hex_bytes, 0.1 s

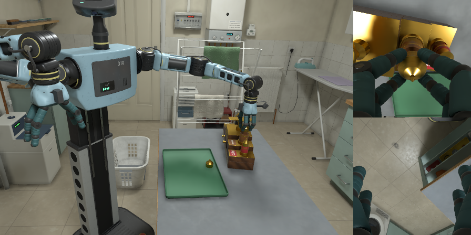R -313 314 593, 0 100 0, 61 0 80, 112, tips 19 -66 131, 19 66 131, -19 66 131, -19 -66 131. L 354 523 1079, 0 100 0, 7 0 -100, 12, tips 19 14 130, 19 -14 130, -19 -15 130, -19 15 131. Base. Camera 707, 1 41 91, 100 -4 0

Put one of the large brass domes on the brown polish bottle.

80080080080080080000080080080080080080080080080080080080080080182D800800800FF0800800800800800800800800800800800800800800800
